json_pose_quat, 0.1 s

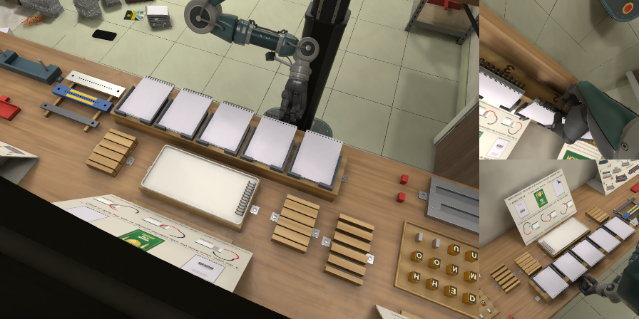R 368 -12 60, 100 4 3, 3 8 -100, 2, tips 18 34 107, 18 57 107, 7 44 68, -10 41 61, -22 40 55. Base. Camera 935 83 817, -46 -18 -87, -38 93 1
{"arm": {"position": [0.368, -0.012, 0.060], "rotation": [0.538, -0.483, 0.501, -0.476], "gripper": 0.002, "thumb": [0.018, 0.034, 0.107], "index": [0.018, 0.057, 0.107], "middle": [0.007, 0.044, 0.068], "ring": [-0.010, 0.041, 0.061], "little": [-0.022, 0.040, 0.055]}, "base": [0.000, 0.000, 0.000]}

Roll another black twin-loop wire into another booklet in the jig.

{"arm": {"position": [0.368, -0.013, 0.060], "rotation": [0.574, -0.450, 0.460, -0.506], "gripper": 0.000, "thumb": [0.018, 0.036, 0.106], "index": [0.018, 0.055, 0.106], "little": [-0.021, 0.040, 0.054]}}
